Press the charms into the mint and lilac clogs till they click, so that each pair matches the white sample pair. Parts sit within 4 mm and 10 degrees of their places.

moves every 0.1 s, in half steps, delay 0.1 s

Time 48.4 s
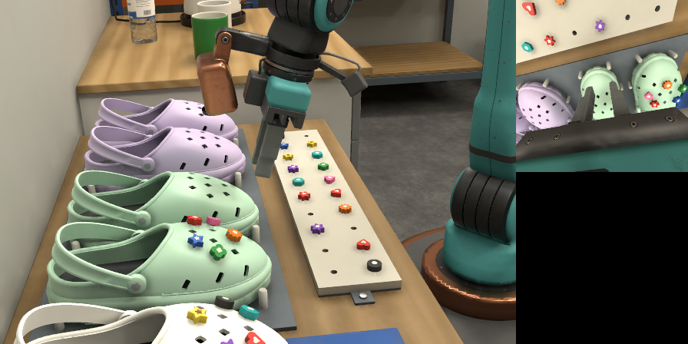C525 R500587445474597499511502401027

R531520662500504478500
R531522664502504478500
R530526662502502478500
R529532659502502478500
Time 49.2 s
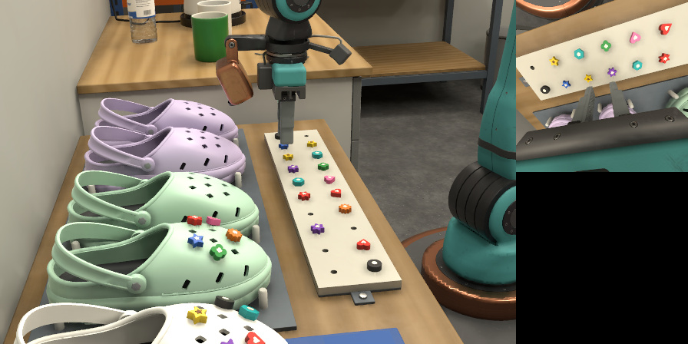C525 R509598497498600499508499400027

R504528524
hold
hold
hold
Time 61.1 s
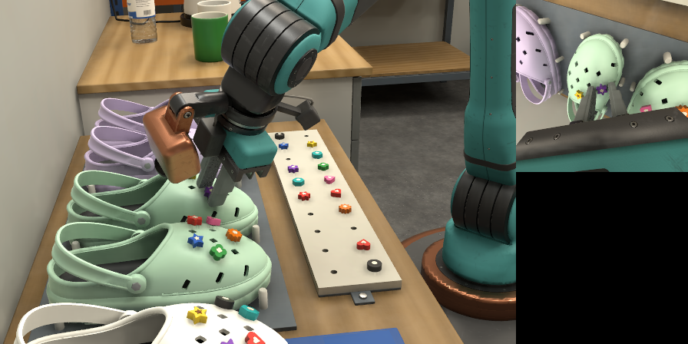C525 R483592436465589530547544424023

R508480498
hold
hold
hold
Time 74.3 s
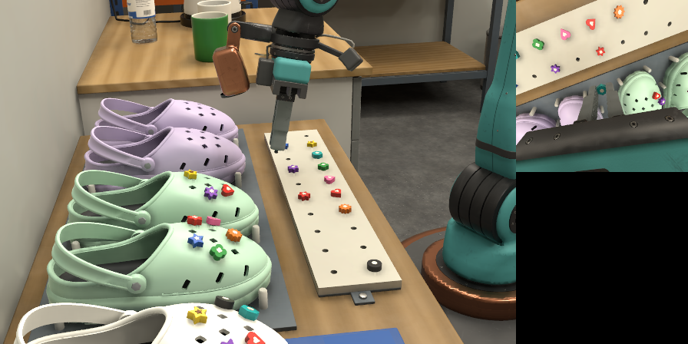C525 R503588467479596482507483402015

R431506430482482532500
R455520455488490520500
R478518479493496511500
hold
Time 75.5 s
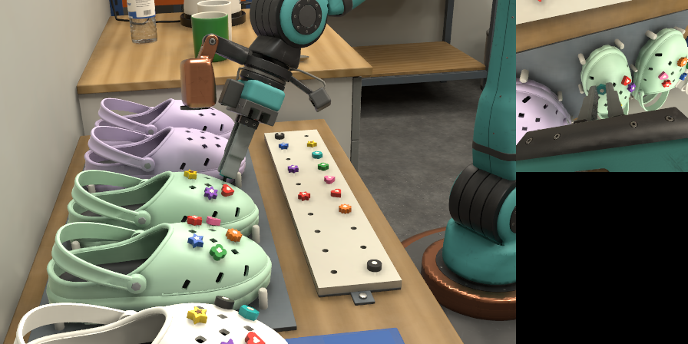C525 R487593451461586466524474406015

R502498501
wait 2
R502498500500500500510
R502498500500500500507
hold
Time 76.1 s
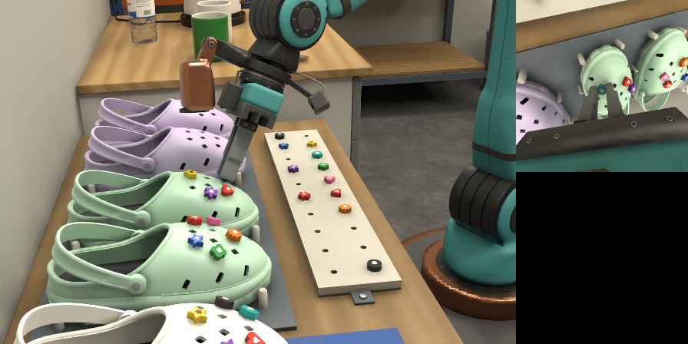C525 R487593451461586466524474406023

hold
R503492503
R507484506
R506482508
R507486506
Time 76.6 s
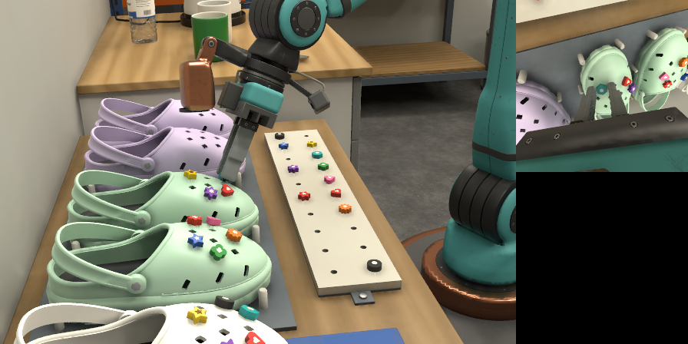C525 R487593451461586466524474406022

hold
hold
hold
R502496500500500500485
hold
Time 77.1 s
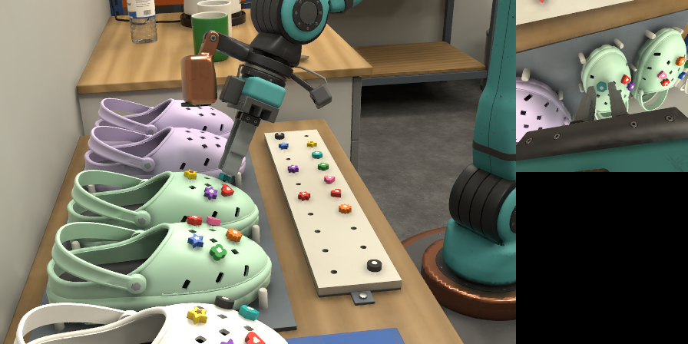C525 R488591452461586466524474406022

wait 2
R501498502
R500504500
R499512498
R497524495
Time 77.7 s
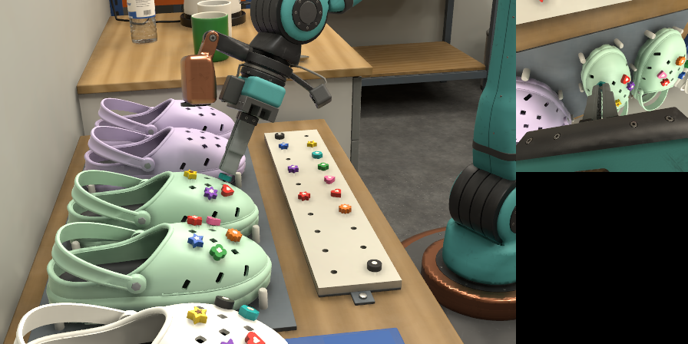C525 R488591452461586466524474406005

R495532495
R495534495
hold
hold
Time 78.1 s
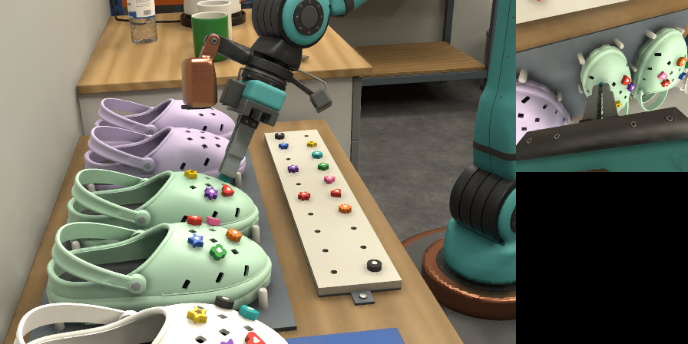C525 R487592451460585466524474407005

hold
R501492502
R515460506503500495522
R542450488506500491500
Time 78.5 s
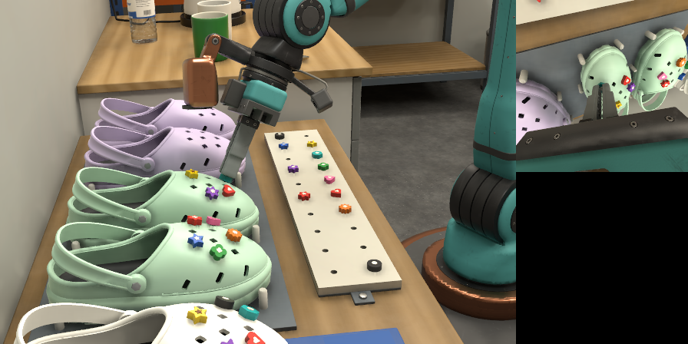C525 R488592451460585466525474407005

R576456464509502488500
R602484433516504479500
R612506415519506472500
R616520406524506467500
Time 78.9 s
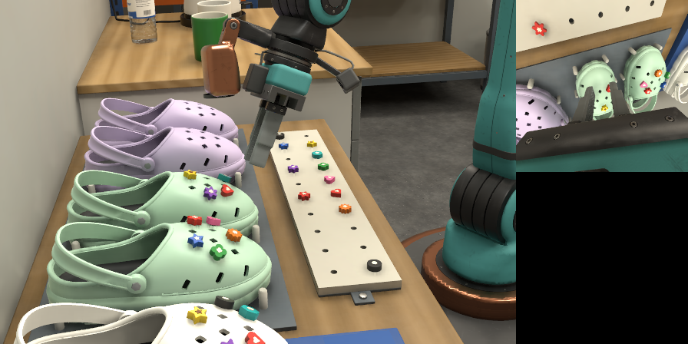C525 R500586445467590472521478405027

R618526404526506465500
R619532407527506464500
R617538410528506466500
R605546421525506469500
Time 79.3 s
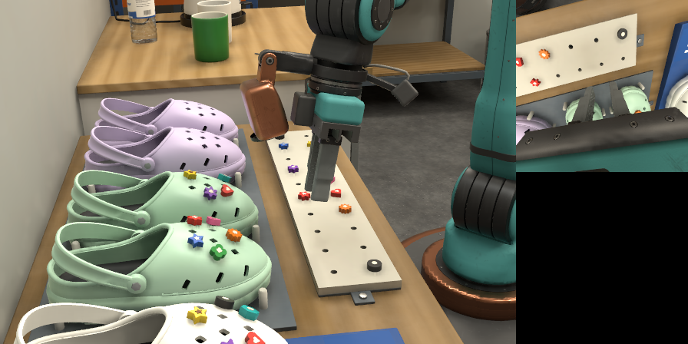C525 R519591428485598487514489402027

R588554433520504474500
R558552455512504481500
R533544474507502489500
R515528492
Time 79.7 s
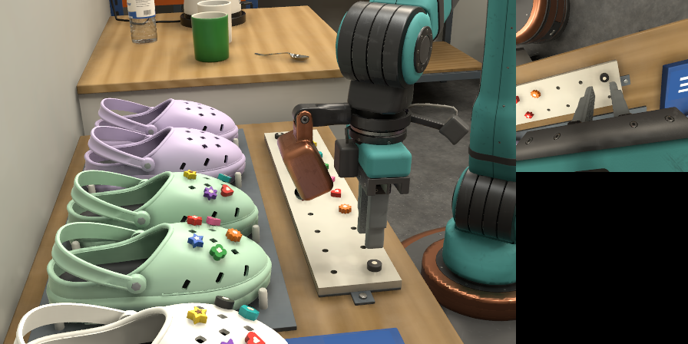C525 R533600417498600499510499401027

hold
hold
hold
hold
R500516500
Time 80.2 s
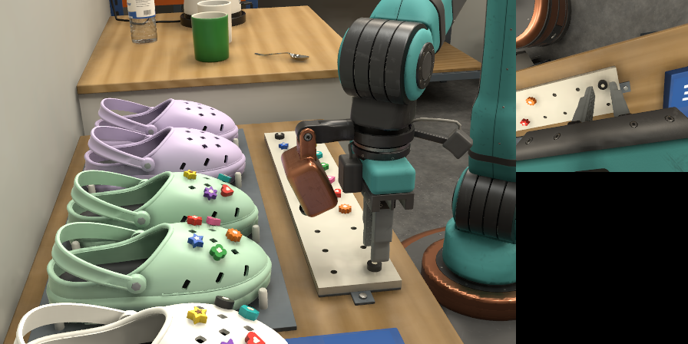C525 R534603417500600500510500401027

R500530500
R500532500
R502518500500500500474
hold
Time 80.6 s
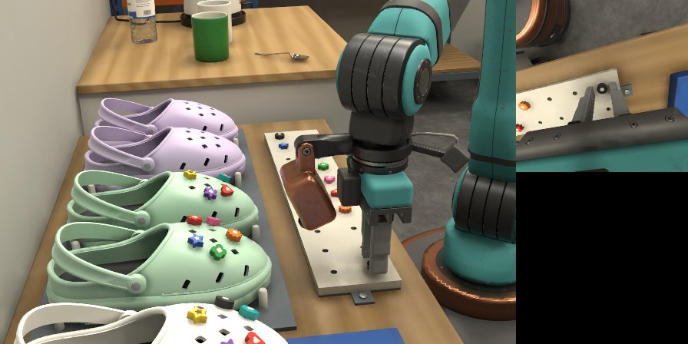C525 R533608417500600500510500401025

hold
R502500500
R502496500
R500474502498500502500
R493446507496502504500
R469416531489506507500
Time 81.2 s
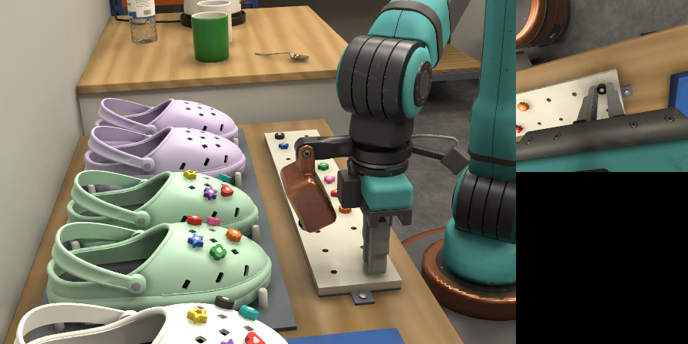C525 R533607416500600500510500401016

R442404554483510512500
R412412578474514516500
R397430592470518520500
R386452600467520522500
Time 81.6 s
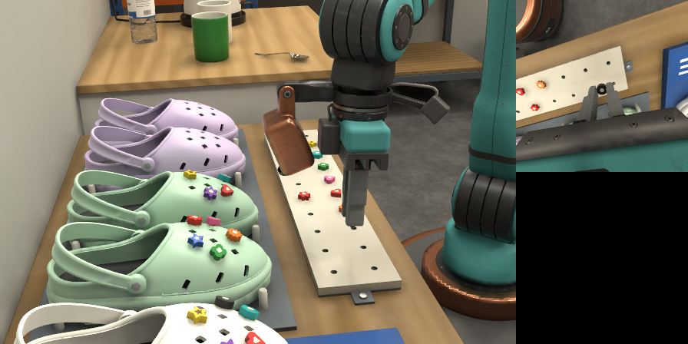C525 R525593424494599491506491401016

R383464602465520523500
R379474603464518522500
R378480602466518519500
R383490592471516517500
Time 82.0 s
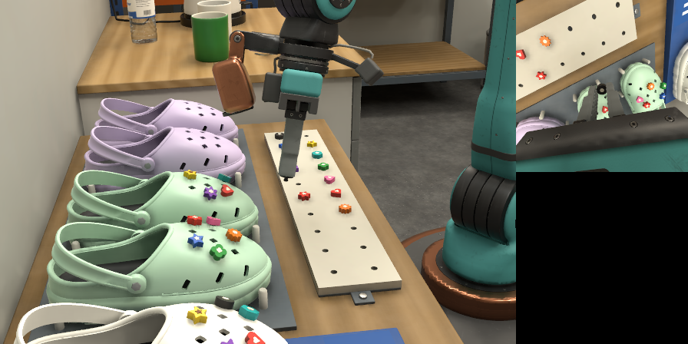C525 R505586441481594472497471404016

R392500578477512513500
R417514552485508509500
R444522528490506507500
R473518508
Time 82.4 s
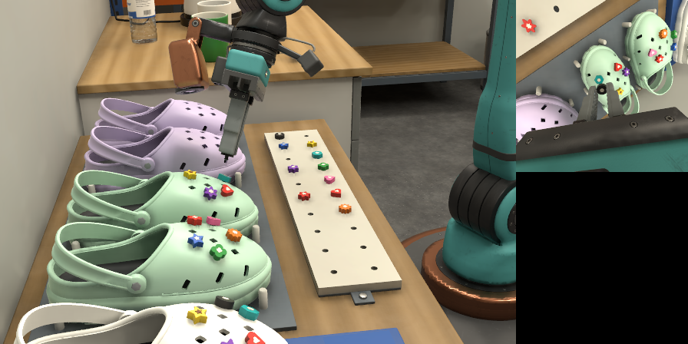C525 R486585454472587460493456410016

hold
hold
R502498502
hold
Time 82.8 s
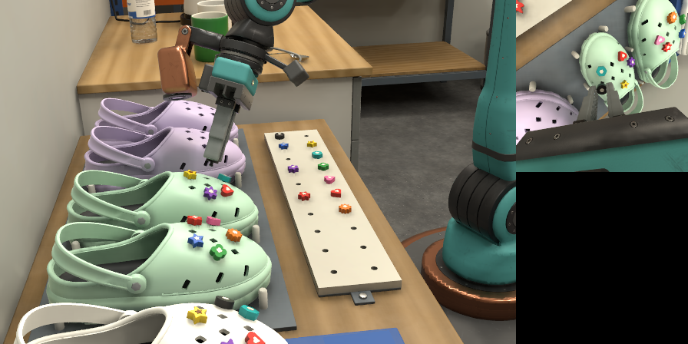C525 R483588455469586459492455411016

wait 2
R498506496
R493514491
R493518487
R495516490
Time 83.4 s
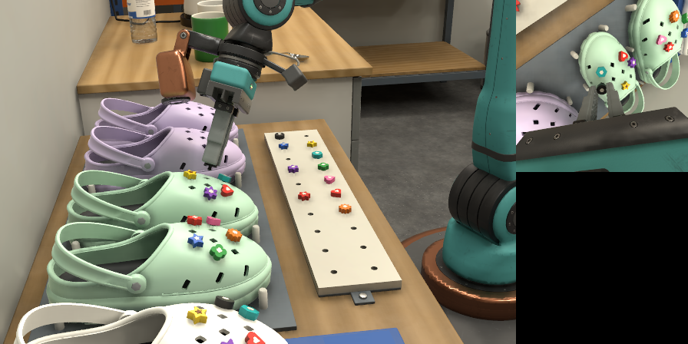C525 R482590454469586459492455411016

R499508494
hold
hold
R502498502
hold
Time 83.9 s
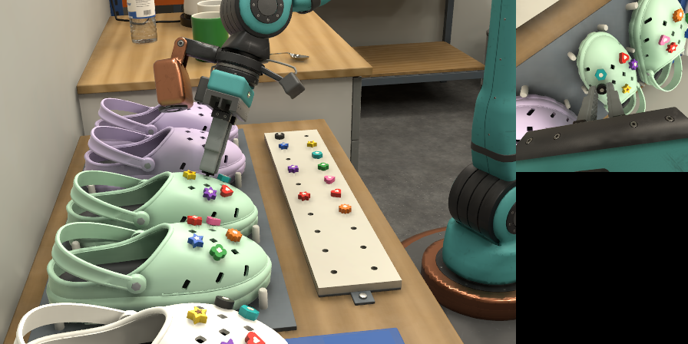C525 R481592453470586459492455411016

R502498502500500500510
R502498502500500500507
R502496502
R504490504
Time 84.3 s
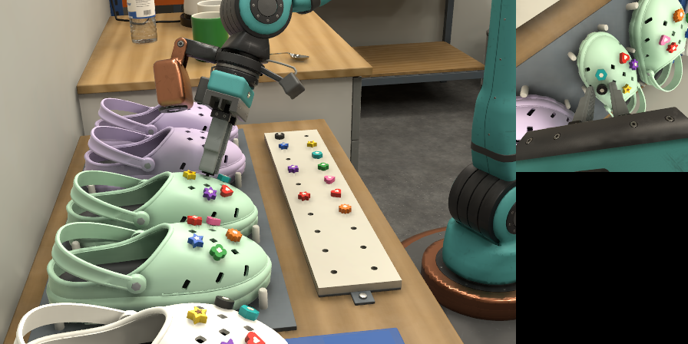C525 R481592453470586459492455411023

R507484505
R507484505
hold
hold
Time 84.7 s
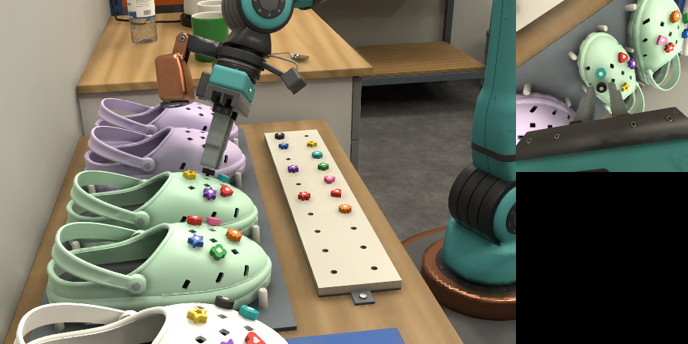C525 R482590454470586459492455411023

hold
R502496502500500500484
hold
hold
hold
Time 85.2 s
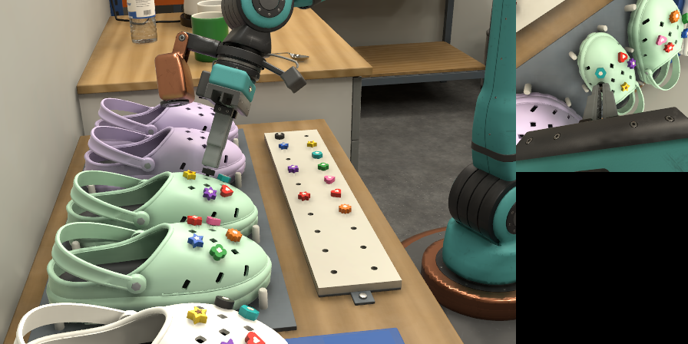C525 R482590454470586459492455411005

R502498502
R500504500
R498512496
R495524494
R495532492
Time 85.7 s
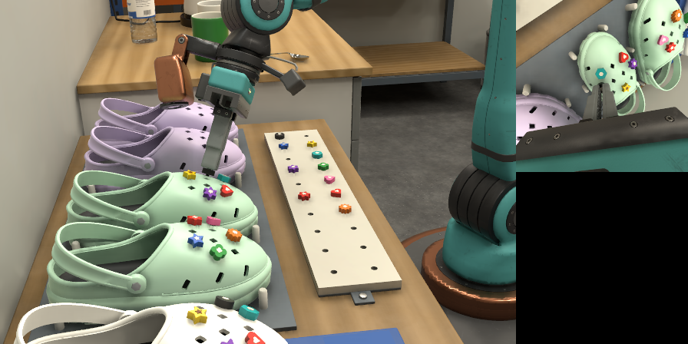C525 R481591454470586459492455411005

R495534494
hold
hold
R504494504
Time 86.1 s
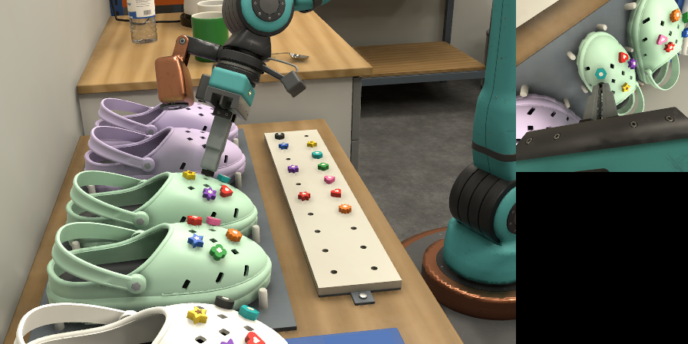C525 R481591453469585458492453412005

R512460517
R526450546508498495500
R541454577512494495522
R552484606519490492500
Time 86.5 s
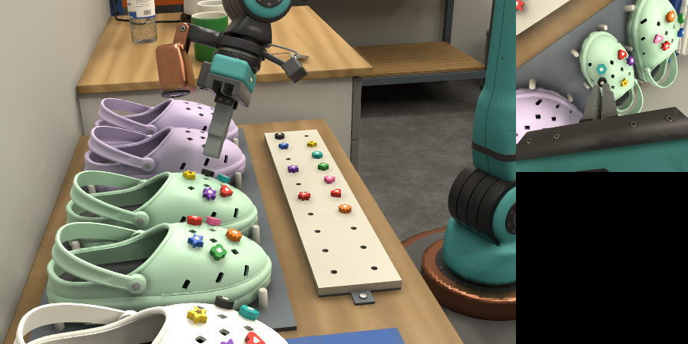C525 R483586457471587460492456411005

R555506622525488490500
R558516630531486486500
R560520633533484484500
R560524631535482482500
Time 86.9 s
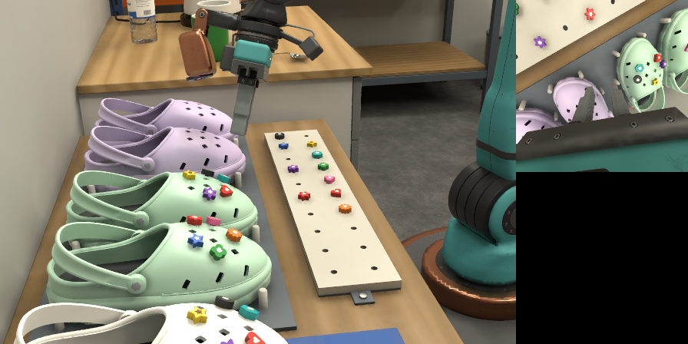C525 R492587477479593471496469405027

R558528630535482481500
R557534630534482480500
R556540625530484480500
R550546610525486483500
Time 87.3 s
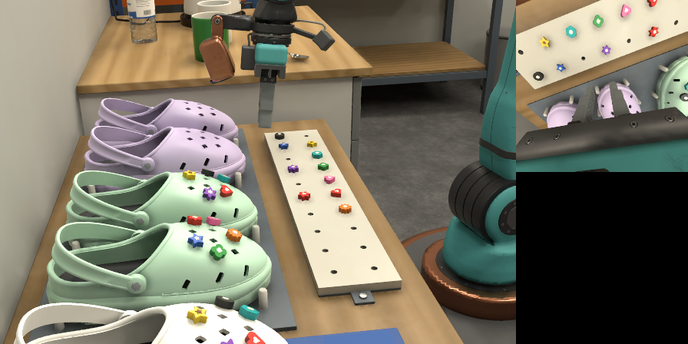C525 R502592499491599488504488401027

R541552590521488487500
R528550560515492491500
R515542533
R509526513504498496500
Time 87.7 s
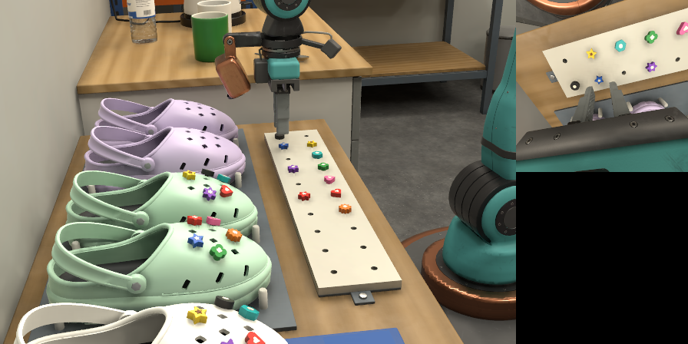C525 R508601514499600498510498401027

R504510504
hold
hold
R502516500
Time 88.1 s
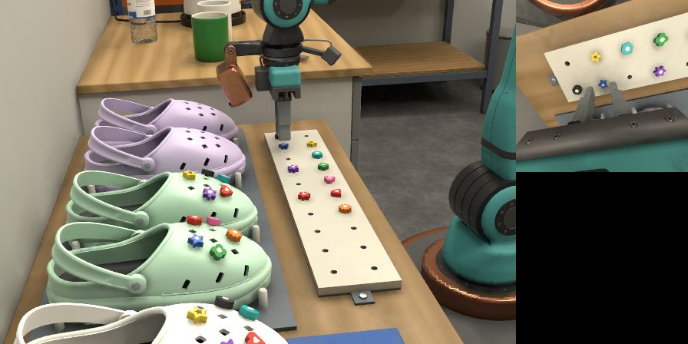C525 R509603515500600499511499401027

R502532498502498502500
R502534498
R502518498500498500473
R502504500500500500500
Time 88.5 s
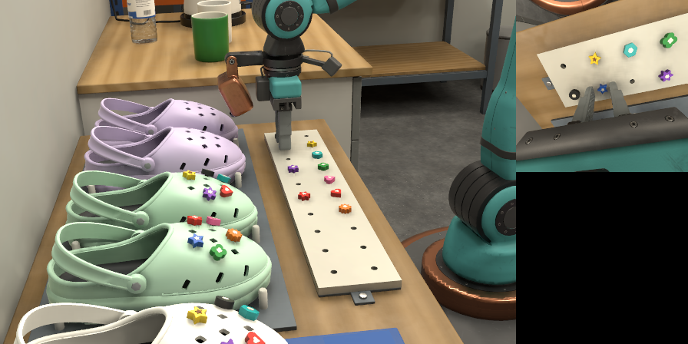C525 R509608514500600500512500401027

hold
hold
hold
hold
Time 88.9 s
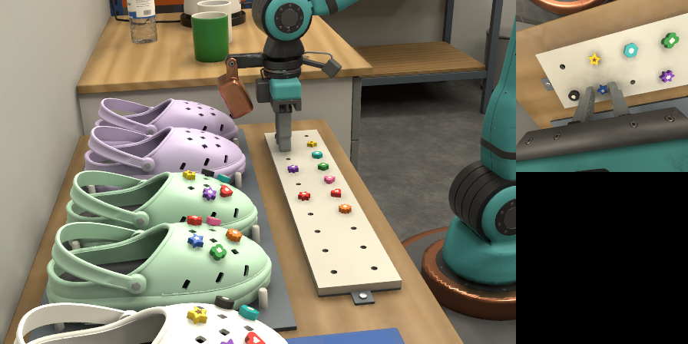C525 R509608515500600500512500401027

hold
hold
R500492500
R500470498
R495442493502496502500
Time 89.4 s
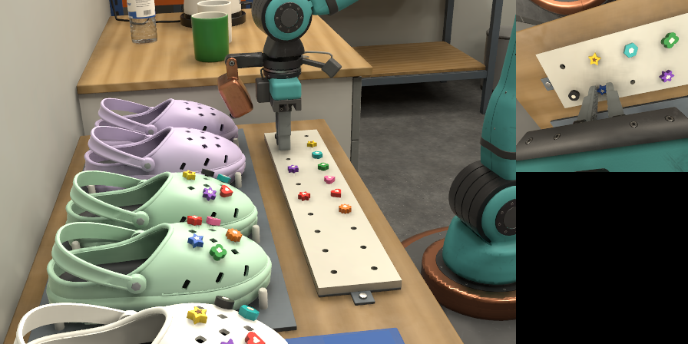C525 R509608514500600500512500401016

R477412473505490509500
R452396450510484513500
R426400423514478518500
R408418406517476519500
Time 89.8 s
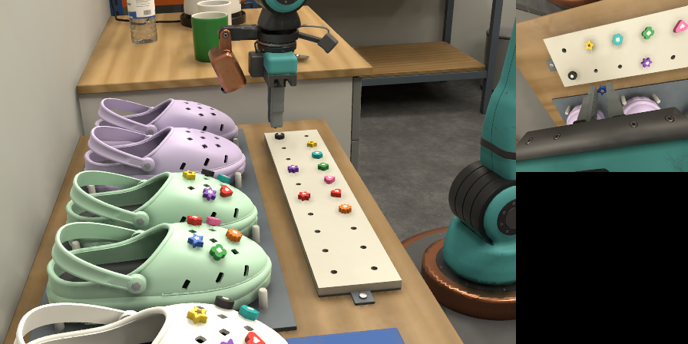C525 R504594509495600504518505402016

R396438394518474522500
R392454391520474521500
R395470397518476519500
R405486410514480515500
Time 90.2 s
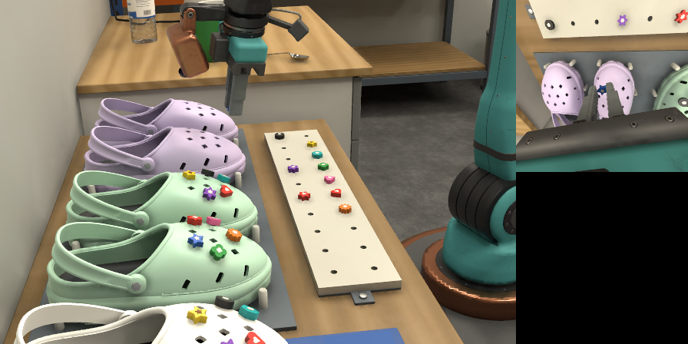C525 R486583492482597513531518407016

R428506439509486510500
R453518467506492507500
R478518489
hold
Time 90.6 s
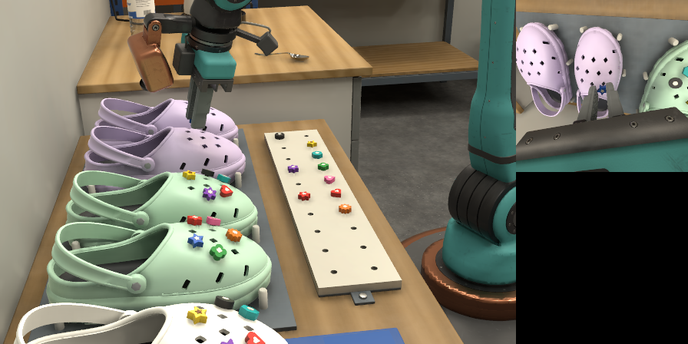C525 R474584481476595518537526411016

hold
R502498501
hold
R501500503
R498510504
R495520507
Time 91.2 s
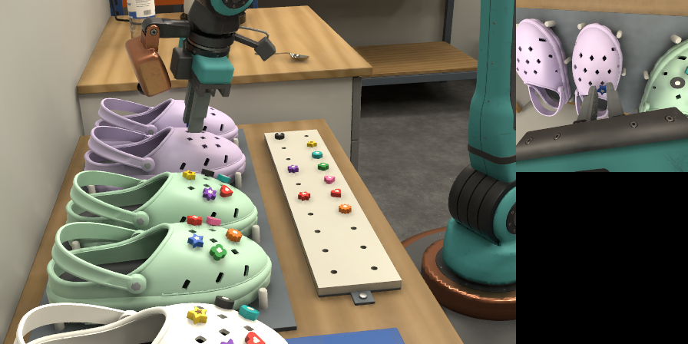C525 R473585481475595518537526411016

R493524506
R496520505
R498510504
hold
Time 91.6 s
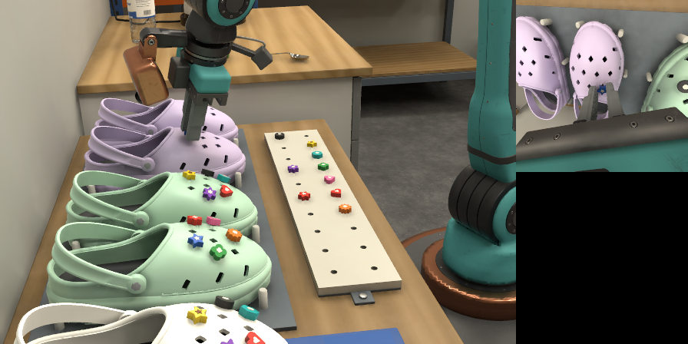C525 R472589482475595518537526411016

hold
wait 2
R501500503500500500510
R501500503500500500507
hold
